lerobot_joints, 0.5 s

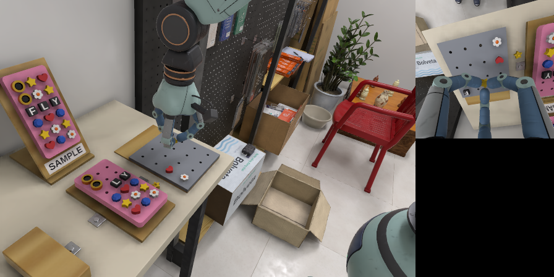R joints -25 32 98 -5 43 -37, 455 219 63, 0 0 -100, 42 91 0, 12, tips 0 -15 133, 11 7 133, -12 7 133. Torso joints 277. Base. Camera 71 549 464, 52 -60 -60, -67 -73 15
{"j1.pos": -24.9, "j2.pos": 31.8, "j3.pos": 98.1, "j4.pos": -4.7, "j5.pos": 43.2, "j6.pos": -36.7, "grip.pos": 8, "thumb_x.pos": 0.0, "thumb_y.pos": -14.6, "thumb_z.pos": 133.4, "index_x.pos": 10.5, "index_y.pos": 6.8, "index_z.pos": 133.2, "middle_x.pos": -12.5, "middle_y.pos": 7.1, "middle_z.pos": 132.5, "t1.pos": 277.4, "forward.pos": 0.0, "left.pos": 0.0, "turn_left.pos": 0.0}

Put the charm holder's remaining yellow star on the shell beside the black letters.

{"j1.pos": -34.8, "j2.pos": 40.2, "j3.pos": 82.7, "j4.pos": -5.2, "j5.pos": 51.0, "j6.pos": -27.1, "grip.pos": 0, "thumb_x.pos": 0.0, "thumb_y.pos": -7.9, "thumb_z.pos": 129.3, "index_x.pos": 3.0, "index_y.pos": 0.3, "index_z.pos": 126.2, "middle_x.pos": -4.9, "middle_y.pos": 2.4, "middle_z.pos": 127.6, "t1.pos": 277.4, "forward.pos": -0.1, "left.pos": -0.1, "turn_left.pos": 0.0}
